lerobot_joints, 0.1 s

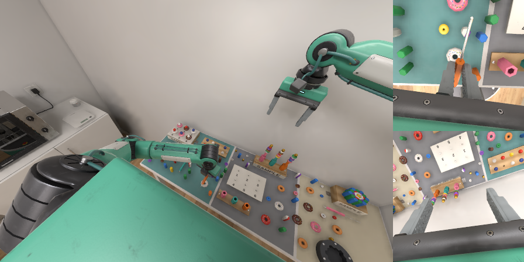R joints 103 25 -89 93 -75 96 -101, 576 -59 480, -5 1 -100, 17 99 1, 86. L joints 34 37 -67 121 42 -96 63, 411 132 117, 7 -1 -100, -14 -99 0, 13. Torso joints 801. Base. Camera 124 39 790, 58 33 -75, 49 -87 0
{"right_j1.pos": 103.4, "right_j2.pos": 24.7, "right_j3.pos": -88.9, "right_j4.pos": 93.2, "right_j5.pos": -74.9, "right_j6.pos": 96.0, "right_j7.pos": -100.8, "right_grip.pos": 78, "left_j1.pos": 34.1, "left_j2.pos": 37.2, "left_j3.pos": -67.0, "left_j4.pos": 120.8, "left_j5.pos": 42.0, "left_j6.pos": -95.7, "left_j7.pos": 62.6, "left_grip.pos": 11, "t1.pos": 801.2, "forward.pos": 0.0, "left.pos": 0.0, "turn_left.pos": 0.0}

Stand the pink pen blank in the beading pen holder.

{"right_j1.pos": 102.3, "right_j2.pos": 32.5, "right_j3.pos": -90.9, "right_j4.pos": 96.5, "right_j5.pos": -74.7, "right_j6.pos": 95.0, "right_j7.pos": -98.1, "right_grip.pos": 66, "left_j1.pos": 32.9, "left_j2.pos": 34.2, "left_j3.pos": -74.3, "left_j4.pos": 128.1, "left_j5.pos": 20.5, "left_j6.pos": -91.4, "left_j7.pos": 65.1, "left_grip.pos": 6, "t1.pos": 801.7, "forward.pos": 0.0, "left.pos": 0.0, "turn_left.pos": 0.0}
